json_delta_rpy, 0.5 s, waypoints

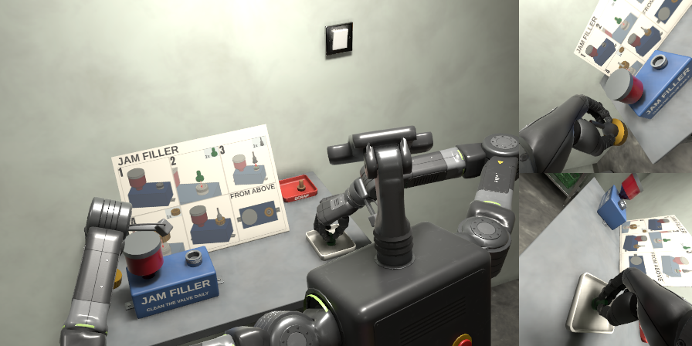R 448 -132 35, 25 -12 -96, 45 89 0, 4, tips 15 37 124, 21 57 126, 4 56 126, -13 50 122, -28 52 110. L 446 427 198, 9 28 -96, -96 29 0, 17, tips 15 -31 124, 24 -64 125, 6 -64 125, -10 -43 56, -22 -42 51. Base. Camera -510 521 955, 77 -37 -53, -47 -88 -7

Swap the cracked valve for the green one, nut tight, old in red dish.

{"right": {"position": {"x": 0.4, "y": 0.1, "z": 31.7}, "rotation": {"roll": 0.0, "pitch": -0.1, "yaw": 0.0}, "grip": 0.00, "thumb": {"thumb_x": 1.0, "thumb_y": 9.0, "thumb_z": -3.0}, "index": {"index_x": -1.0, "index_y": -8.4, "index_z": -3.2}, "middle": {"middle_x": 0.1, "middle_y": -5.2, "middle_z": -2.3}, "ring": {"ring_x": 0.0, "ring_y": -1.9, "ring_z": 0.0}, "little": {"little_x": 0.0, "little_y": -0.9, "little_z": 0.0}}, "left": {"position": {"x": 0.0, "y": -0.1, "z": 0.7}, "grip": 0.02, "thumb": {"thumb_x": 1.3, "thumb_y": -18.0, "thumb_z": -6.0}, "index": {"index_x": -1.9, "index_y": 10.6, "index_z": -3.7}, "middle": {"middle_x": -0.4, "middle_y": 8.1, "middle_z": -3.3}, "ring": {"ring_x": -0.2, "ring_y": -0.3, "ring_z": -0.4}, "little": {"little_x": 0.7, "little_y": 0.9, "little_z": 0.8}}, "base": {"forward": 0.0, "left": 0.1, "turn_left": 0.0}}
